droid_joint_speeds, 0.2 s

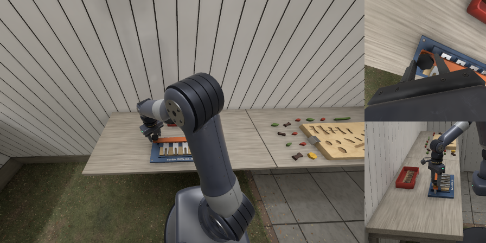R joints -39 37 85 0 59 -2, 423 293 91, 0 0 -100, 65 -76 0, 48. Torso joints 499. Base. Camera 19 152 673, 66 -3 -75, -4 -100 0

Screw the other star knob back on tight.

[0.00, 0.01, -0.01, 0.00, 0.01, -2.21, 0.56, 0.000, 0.000, 0.000, 0.00]
